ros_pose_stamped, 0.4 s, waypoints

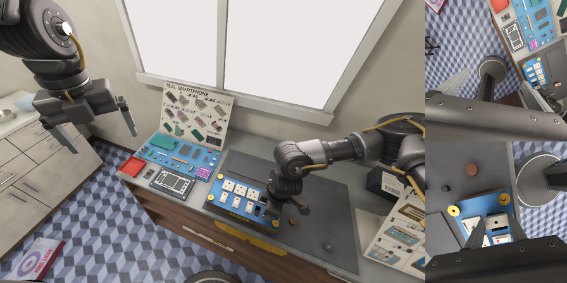R 392 -188 893, 0 0 -100, -94 34 0, 46. L 380 259 1267, 0 0 -100, 48 -88 0, 110. Base. Camera 130 5 1535, 69 4 -72, 6 -100 0
right_pose: {position: {x: 0.3923, y: -0.1878, z: 0.8931}, orientation: {x: 0.576, y: -0.817, z: -0.001, w: 0.002}}
right_gripper: {position: 0.0458}
left_pose: {position: {x: 0.3803, y: 0.2589, z: 1.2666}, orientation: {x: 0.969, y: 0.247, z: -0.001, w: 0.000}}
left_gripper: {position: 0.1100}
base: {forward: 0.0000, left: 0.0000, turn_left: 0.000}

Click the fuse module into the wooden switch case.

right_pose: {position: {x: 0.3919, y: -0.1869, z: 0.8732}, orientation: {x: 0.576, y: -0.817, z: -0.001, w: 0.001}}
right_gripper: {position: 0.0359}
left_pose: {position: {x: 0.3801, y: 0.2590, z: 1.2668}, orientation: {x: 0.969, y: 0.247, z: -0.001, w: 0.000}}
